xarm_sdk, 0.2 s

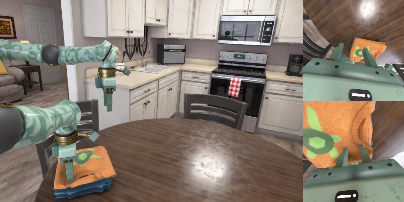R 383 -154 972, 0 0 -100, 0 -100 0, 36. L 540 10 1140, -1 0 -100, 0 -100 0, 60. Base. Camera 410 -789 1419, 35 88 -30, 93 -36 4
right.set_servo_cartesian([383.5, -154.4, 971.8, -179.7, 0.1, 0.0])
right.set_gripper_position(275)
left.set_servo_cartesian([540.2, 10.1, 1139.7, 179.9, 0.3, -0.2])
left.set_gripper_position(460)
base.move(0.0, 0.0, 0.0)

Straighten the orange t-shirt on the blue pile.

right.set_servo_cartesian([383.6, -154.4, 970.7, -179.7, 0.1, 0.0])
left.set_servo_cartesian([540.3, 10.0, 1139.7, 179.9, 0.3, -0.2])
